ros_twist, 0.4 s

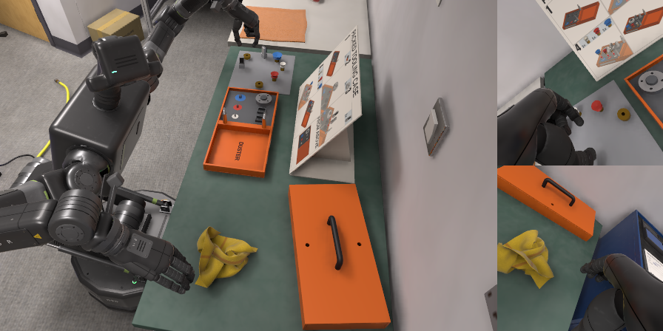R 388 -404 150, 0 0 -100, 100 0 0, 96, tips 15 -12 123, 21 106 124, 4 106 125, -13 107 122, -28 104 102. L 420 455 147, 0 0 -100, -100 -6 0, 21, tips 15 -22 124, 16 -72 125, 6 -43 74, -10 -40 66, -22 -39 60. Base. Camera 614 -693 862, -10 64 -77, 99 16 0

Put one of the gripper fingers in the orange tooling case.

right_twist: {linear: {x: -0.001, y: 0.001, z: 0.001}, angular: {x: 0.00, y: 0.00, z: 0.00}}
right_gripper: {position: 0.096}
right_thumb: {thumb_x: 0.000, thumb_y: 0.000, thumb_z: 0.000}
right_index: {index_x: 0.000, index_y: 0.000, index_z: 0.000}
right_middle: {middle_x: 0.000, middle_y: 0.000, middle_z: 0.000}
right_ring: {ring_x: 0.000, ring_y: 0.000, ring_z: 0.000}
right_little: {little_x: 0.000, little_y: 0.000, little_z: 0.000}
left_twist: {linear: {x: -0.065, y: 0.112, z: -0.090}, angular: {x: 0.01, y: 0.00, z: 0.02}}
left_gripper: {position: 0.022}
left_thumb: {thumb_x: 0.000, thumb_y: 0.000, thumb_z: 0.000}
left_index: {index_x: 0.000, index_y: 0.000, index_z: 0.000}
left_middle: {middle_x: 0.000, middle_y: 0.000, middle_z: 0.000}
left_ring: {ring_x: 0.000, ring_y: 0.000, ring_z: 0.000}
left_little: {little_x: 0.000, little_y: 0.000, little_z: 0.000}
cmd_vel: {linear: {x: 0.000, y: 0.000}, angular: {z: 0.000}}
